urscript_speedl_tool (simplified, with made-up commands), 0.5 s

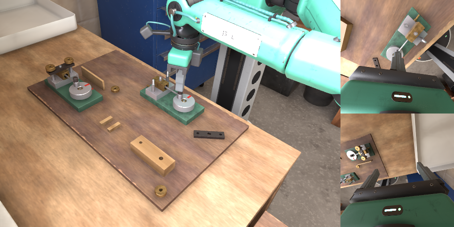R -411 233 842, 0 100 0, -68 0 73, 110. L 48 427 585, -1 100 0, 29 1 96, 0. Camera 518, 3 67 74, 100 -5 0

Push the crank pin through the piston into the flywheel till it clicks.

right: speedl(in_tool([0.000, 0.000, 0.000, 0.00, 0.00, 0.00]), a=5)
right: rq_move(0)
left: speedl(in_tool([-0.050, -0.035, -0.024, -0.01, 0.00, -0.12]), a=5)
left: rq_move(188)
